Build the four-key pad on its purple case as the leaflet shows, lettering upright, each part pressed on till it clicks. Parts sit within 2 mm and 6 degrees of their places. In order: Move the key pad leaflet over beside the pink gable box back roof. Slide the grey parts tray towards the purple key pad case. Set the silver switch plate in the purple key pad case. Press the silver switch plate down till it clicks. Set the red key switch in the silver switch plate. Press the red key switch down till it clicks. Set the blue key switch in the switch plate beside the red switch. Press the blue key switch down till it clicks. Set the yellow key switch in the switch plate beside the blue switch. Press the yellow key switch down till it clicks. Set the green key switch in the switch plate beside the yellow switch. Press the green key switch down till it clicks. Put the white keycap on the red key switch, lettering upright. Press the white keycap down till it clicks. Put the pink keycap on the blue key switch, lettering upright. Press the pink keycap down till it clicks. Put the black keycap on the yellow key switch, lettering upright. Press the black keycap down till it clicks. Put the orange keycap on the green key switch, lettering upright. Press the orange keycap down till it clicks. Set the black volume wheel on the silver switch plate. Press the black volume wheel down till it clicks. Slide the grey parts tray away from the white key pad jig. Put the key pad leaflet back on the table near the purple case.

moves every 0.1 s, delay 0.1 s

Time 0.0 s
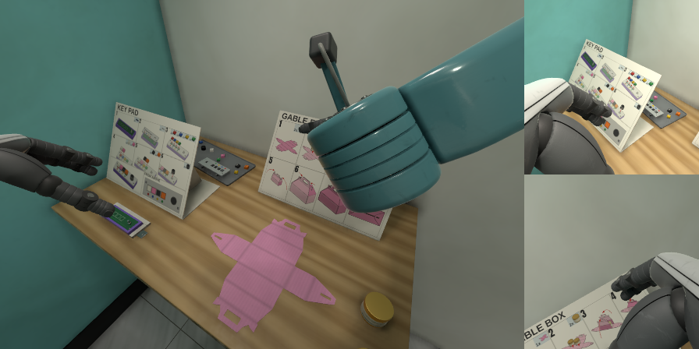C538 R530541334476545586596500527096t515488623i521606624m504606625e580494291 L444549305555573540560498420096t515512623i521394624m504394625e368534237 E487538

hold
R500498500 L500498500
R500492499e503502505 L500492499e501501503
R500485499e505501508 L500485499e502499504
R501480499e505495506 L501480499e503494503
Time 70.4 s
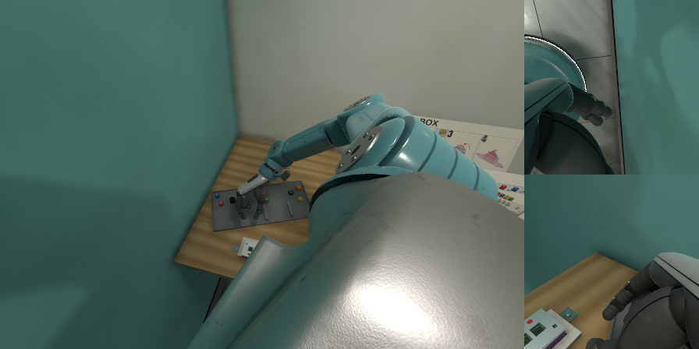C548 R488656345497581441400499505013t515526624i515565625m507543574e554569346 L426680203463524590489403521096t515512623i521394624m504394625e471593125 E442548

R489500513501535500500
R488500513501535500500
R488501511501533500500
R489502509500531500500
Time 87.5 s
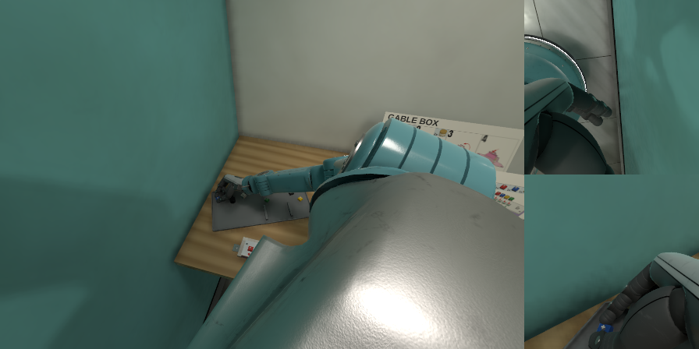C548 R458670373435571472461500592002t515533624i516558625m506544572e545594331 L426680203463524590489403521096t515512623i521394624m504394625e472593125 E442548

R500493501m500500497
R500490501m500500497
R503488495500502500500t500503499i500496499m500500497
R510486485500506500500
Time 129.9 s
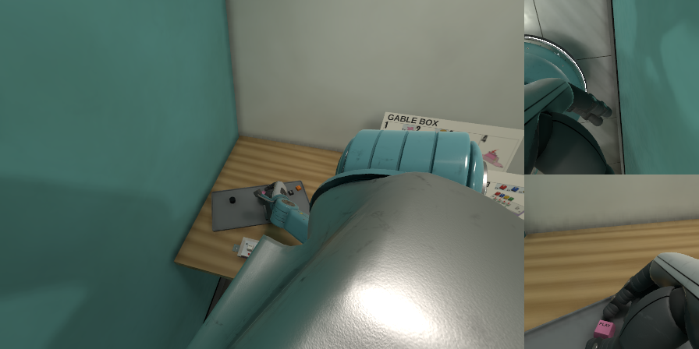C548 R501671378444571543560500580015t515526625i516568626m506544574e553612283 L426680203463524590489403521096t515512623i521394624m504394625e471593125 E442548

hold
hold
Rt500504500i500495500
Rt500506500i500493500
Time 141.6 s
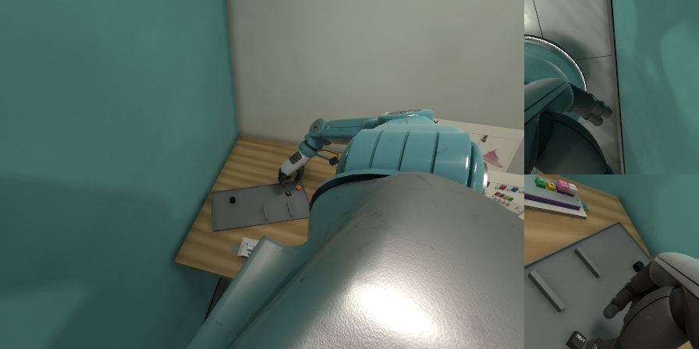C548 R524658379500600500406500466016t515525625i515568626m507544574e569570337 L426681203463524590489403521096t515512623i521394624m504394625e471593125 E442548

hold
hold
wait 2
R501506500
R501512500500501500500
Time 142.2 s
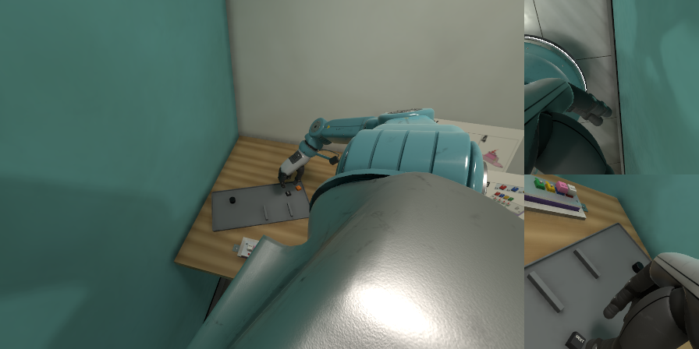C548 R524658378500600500406500466016t515525625i515568626m507544574e569570337 L426681203463524590489403521096t515512623i521394624m504394625e471593125 E442548

R501516500
R501519500
R500520500501501500500
R500518500
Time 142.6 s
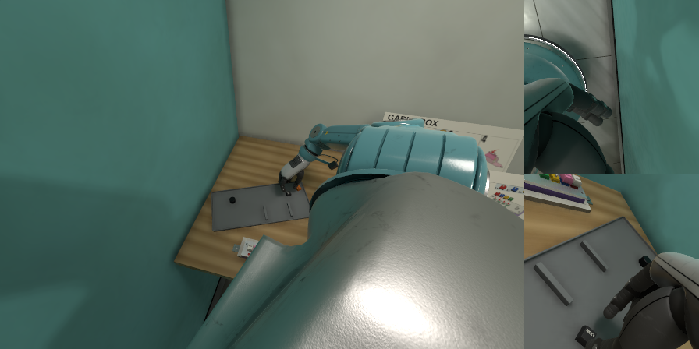C548 R524664378500600499406500467016t515525625i515568626m507544574e565576336 L426681203463524590489403521096t515512623i521394624m504394625e471593125 E442548

R501513500500501500500
R500508500
R500504500
hold
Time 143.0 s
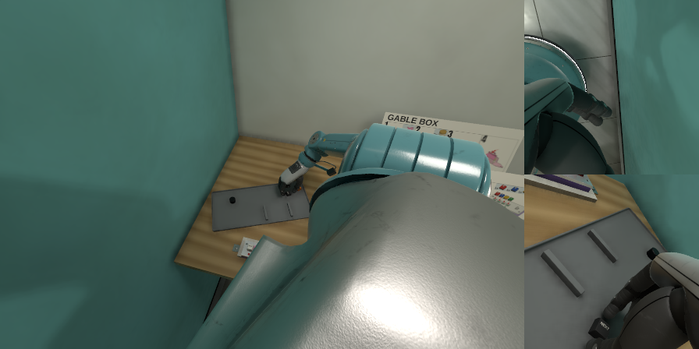C548 R524670378500600500405500469016t515525625i515568626m507544574e562580335 L426681203463524590489403521096t515512623i521394624m504394625e471593125 E442548

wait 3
Ri500499499
R501500501
hold
R500500500
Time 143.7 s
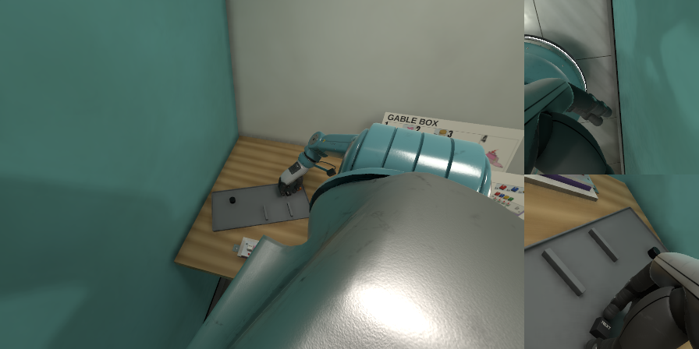C548 R525670379500600500405500469015t515525625i515567625m507544574e561581335 L426681203463524590489403521096t515512623i521394624m504394625e471593125 E442548

hold
hold
Rt500506500i500497501
hold
Rt500506500i500496500
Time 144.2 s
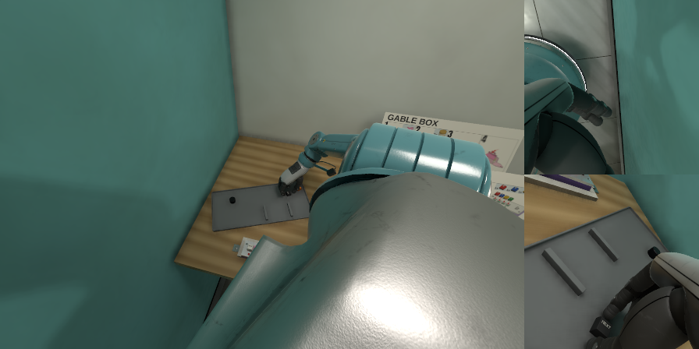C548 R525670379500600500405500469012t515528625i515566626m507544574e561581335 L426681203463524590489403521096t515512623i521394624m504394625e471593125 E442548

Rt500505500i501493500
Rt500505500
Rt500505500
Rt500504498i500496498
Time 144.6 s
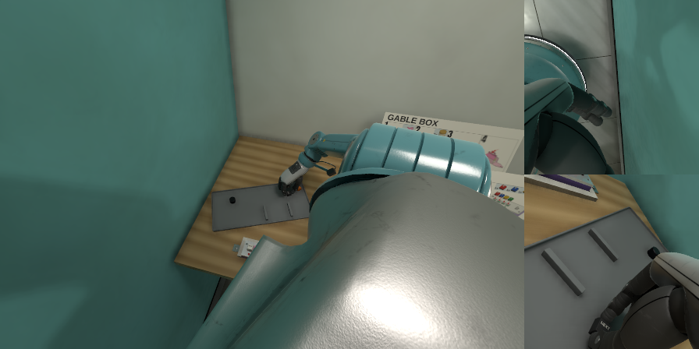C548 R525670379500600500405500469005t515533625i516561626m507544574e561581335 L426681203463524590489403521096t515512623i521394624m504394625e471593125 E442548

Rt500507497i501493497m500500497
R500500500
R500497500t500508498i501492498m500500497
R500493500t501508498m500500497
R500490500
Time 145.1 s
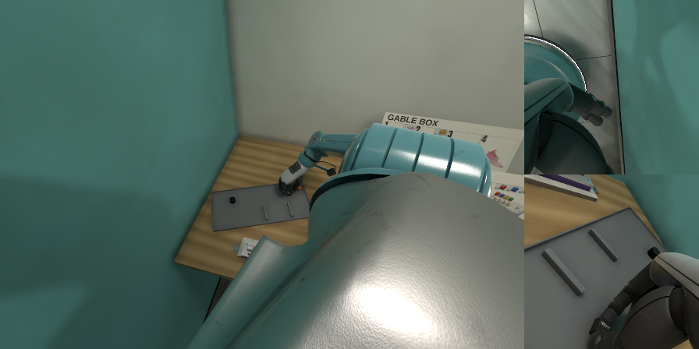C548 R525670378500600500405500469004t515534624i516561625m507544571e562580335 L426681203463524590489403521096t515512623i521394624m504394625e471593125 E442548

R499488496500505500500t501507498m500500497
R495488489500514500500e529482492
R492488481500522500500m500500497
R490488475500527501500
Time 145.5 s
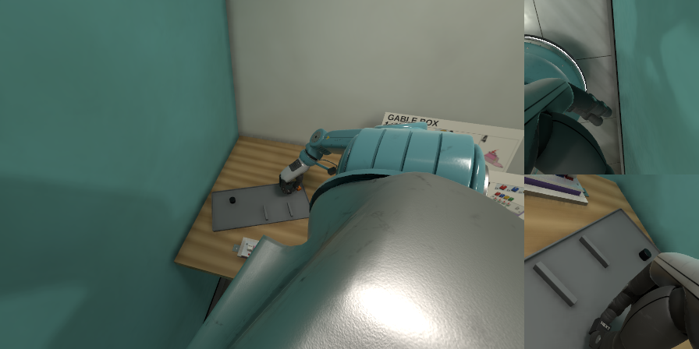C548 R524666377501600500403501474004t515534624i515560626m507544568e570574334 L426681203463524590489403521096t515512623i521394624m504394625e471593125 E442548

R488489473500529501500m500500497e526468493
R487491471500530500500
R485491469500531501500
R484493468500531502500e484466523
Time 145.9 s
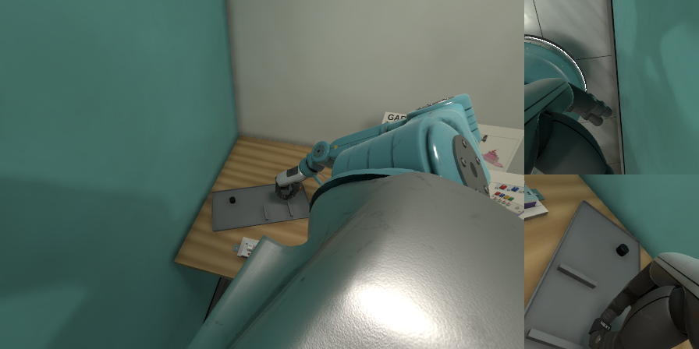C548 R519660366501600500402501520004t515534624i515560626m507545565e580559333 L426680203463524590489403521096t515512623i521394624m504394625e471593125 E442548

R487497470500530502500e486486514
R492498473500529500500e494502504
R490497471500532500500e508521489
R487498467500535500500
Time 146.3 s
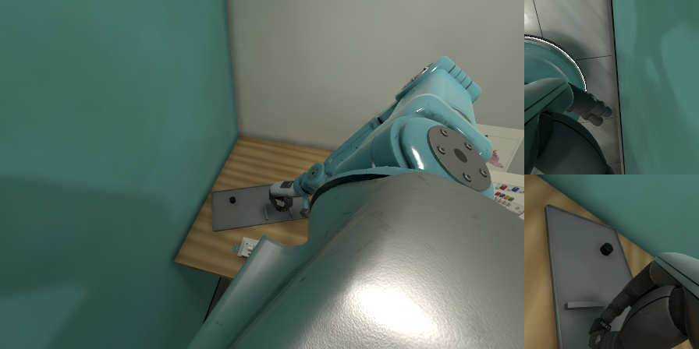C548 R513658352499600500420499560004t515534624i515560626m507544564e574551340 L426680203463524590489403521096t515512623i521394624m504394625e472593125 E442548

R485499463500536500500
R485500462500537499500
R484502463500537499500
R484503464500537500500
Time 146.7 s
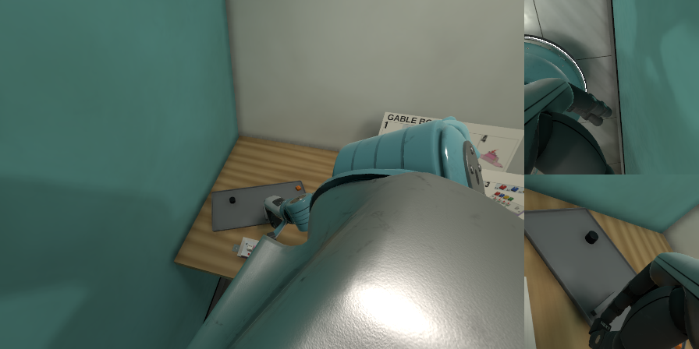C548 R507658337499600500463499593004t515534624i515560626m507544564e580575324 L426680203463524590489403521096t515512623i521394624m504394625e471593125 E442548

R485505466500535500500
R487506470500531500500
R491506478500523499500e474530468
R495505487500514499500
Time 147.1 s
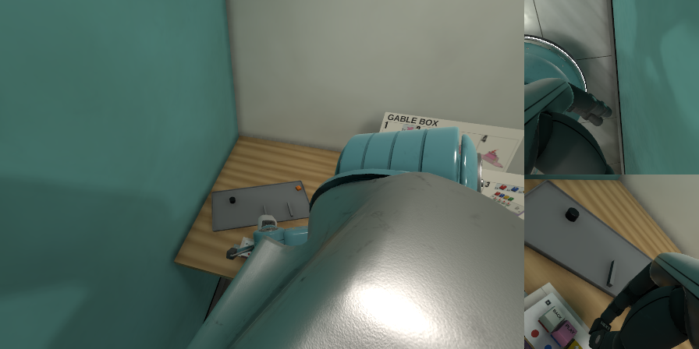C548 R500659323499600500513500599004t515534624i515560626m507544564e570601300 L426680203463524590489403521096t515512623i521394624m504394625e472593125 E442548

R498503494500507500500
R500501498500502500500
hold
hold
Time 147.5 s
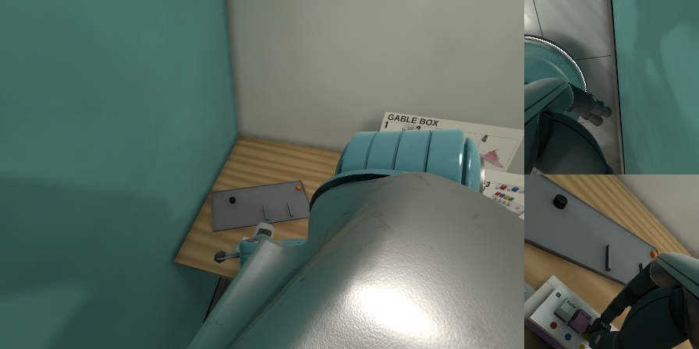C548 R498661319500600500526500596004t515534624i515560626m507544564e565605295 L426680203463524590489403521096t515512623i521394624m504394625e472593125 E442548

R500502501500501500500
R500504502500502500500
R500505502500502500500
R500505501
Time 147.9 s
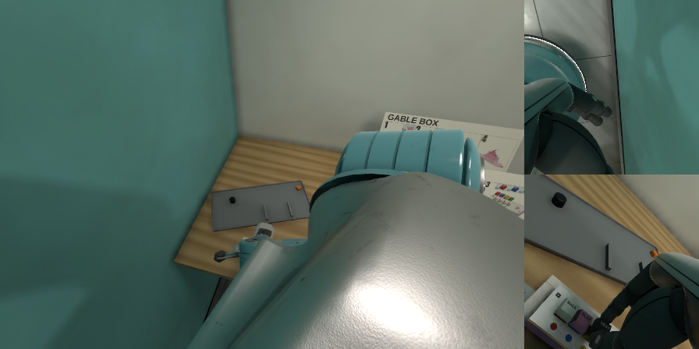C548 R498662319500600500528500596004t515534624i515560626m507544564e564605295 L426680203463524590489403521096t515512623i521394624m504394625e472593125 E442548

R500505500
R500504500
hold
hold
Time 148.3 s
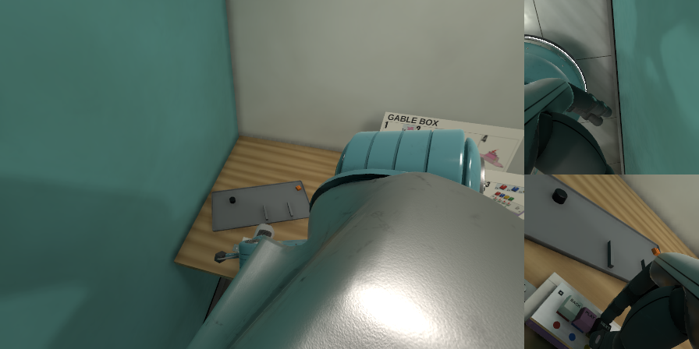C548 R498664320500600500528500596004t515533624i515560626m507544564e564606294 L426680203463524590489403521096t515512623i521394624m504394625e472593125 E442548

hold
Rt501504499i501496499
Rt501500500i500499500
Rt500499500i500501500
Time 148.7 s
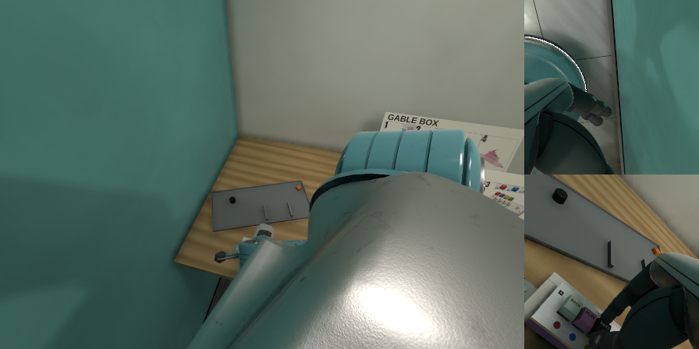C548 R498664320500600500528500596004t515533624i516561626m507544564e564606294 L426680203463524590489403521096t515512623i521394624m504394625e472593125 E442548

Rt500498500i500502500
Rt500498500i500502500
Rt500497500i500503500
Rt500495500i500506500m500499503
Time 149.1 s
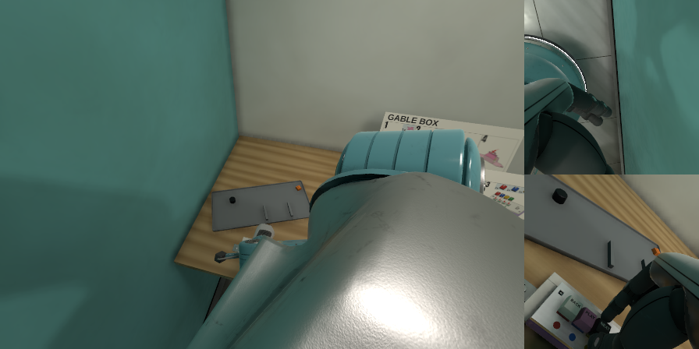C548 R498664320500600500528500596008t515531624i516563626m507544564e564606294 L426680203463524590489403521096t515512623i521394624m504394625e472593125 E442548

Rm500499505
Rm500500504
Rm499500502
Rm499500502
hold
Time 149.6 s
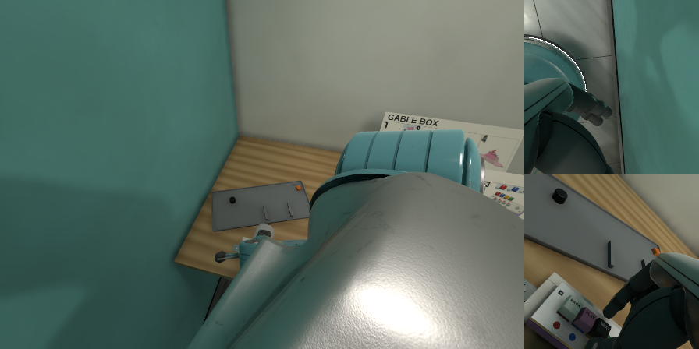C548 R498664320500600500528500596015t515526624i516568626m506543569e564606294 L426680203463524590489403521096t515512623i521394624m504394625e472593125 E442548

R500497499m500500502
R500491498m500500502
R501489497502500505500m500500502
R502492496504500513500m500500502
R504496494506500523500m500500502e533479495
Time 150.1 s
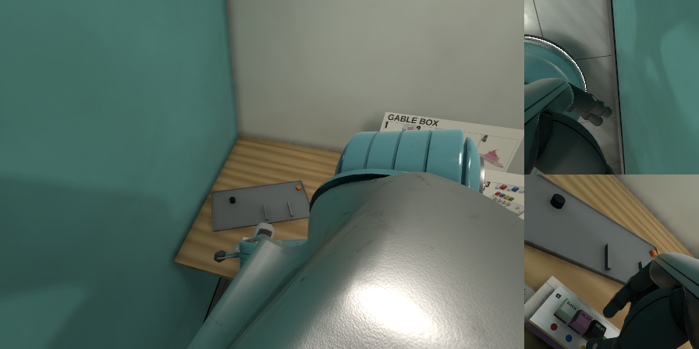C548 R498661319497600501528499596015t515526624i516569626m506543572e566605294 L426680203463524590489403521096t515512623i521394624m504394625e472593125 E442548

R505499492509500531500m500500502e540472493
R505501490510500534500e537471489
R505503489509500533500e527477486
R504504491507499527500e517485487
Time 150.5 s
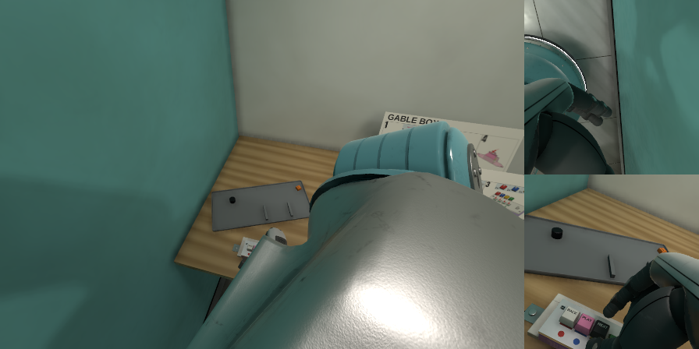C548 R499659316458590513529499596015t515526624i516569626m506543574e580595290 L426680203463524590489403521096t515512623i521394624m504394625e471593125 E442548

R502504494505499518500e508493491
R501505497503500510500
R501508499
R500511500
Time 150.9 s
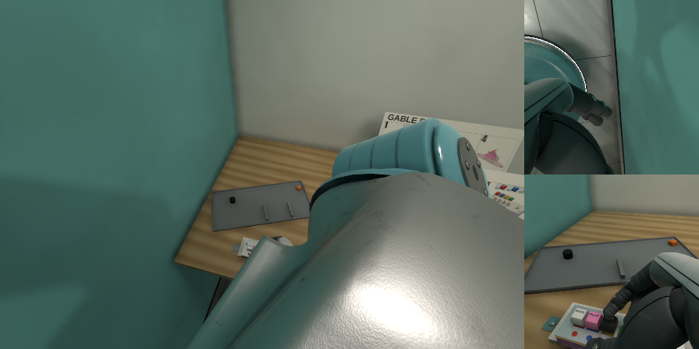C548 R499660314434573519528500596015t515526624i516569626m506543574e585591286 L426680203463524590489403521096t515512623i521394624m504394625e472593125 E442548

R500511501
R500512499499500500500i499500500
R500511499i498501500
R499505499
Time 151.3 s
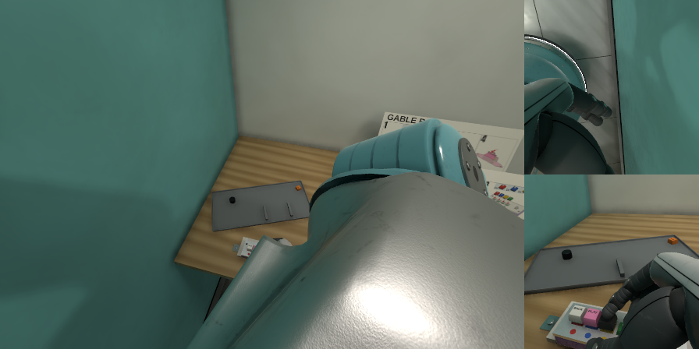C548 R499662315433571522529498596014t515526624i517566625m506543574e584592286 L426680203463523590489403521096t515512623i521394624m504394625e471593126 E442548

R499496498
R505488501i497502501
R515482505
R520484505i500499500e516478514
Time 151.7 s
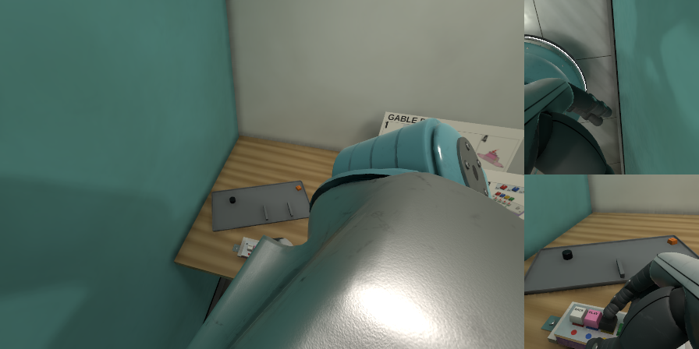C548 R500660314433572520528499596015t515526624i515568626m506543574e586590285 L426680203463524590489403521096t515512623i521394624m504394625e472593125 E442548

R519489505
R513494504
hold
hold
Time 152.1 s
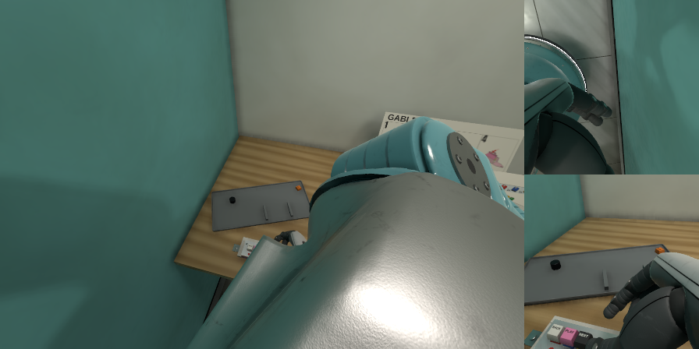C548 R507655316433572520528500596014t515526624i515568626m506543574e591582290 L426680203463524590489403521096t515512623i521394624m504394625e472593125 E442548

hold
hold
R506497512500505500500
R513494525500510499500
